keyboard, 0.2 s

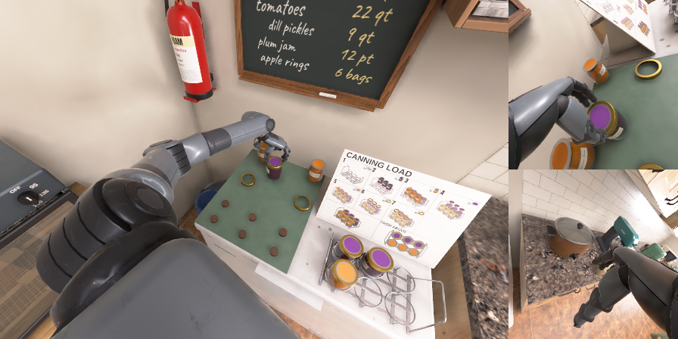R 626 298 -112, 2 100 0, 97 -2 25, 96, tips 17 -13 122, 29 106 123, 6 107 125, -18 107 121. L 95 617 610, -3 100 0, -99 -3 -16, 58, tips 17 -9 123, 27 -84 125, 6 -85 124, -13 -40 66. Base. Camera 741, 0 75 66, 100 0 0

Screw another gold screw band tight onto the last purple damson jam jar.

L> d1 s1 q18 x8 thumb 0 -4 0 index 0 2 0 ring 0 0 -1
